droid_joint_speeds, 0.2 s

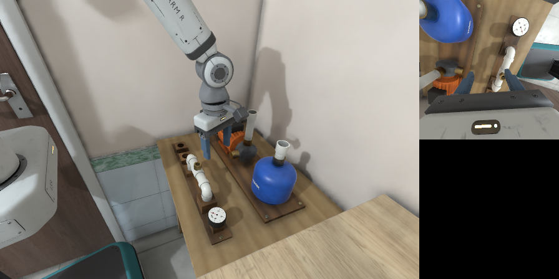R joints 15 36 108 0 32 64, 570 -135 179, 7 -2 -100, -98 -19 -6, 70. Torso joints 548. Base. Camera 312 -488 514, 45 69 -57, 84 -54 1

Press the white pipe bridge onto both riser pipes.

[-0.15, 0.08, 0.35, -0.01, -0.22, 1.24, 0.36, 0.000, 0.000, 0.000, 0.00]
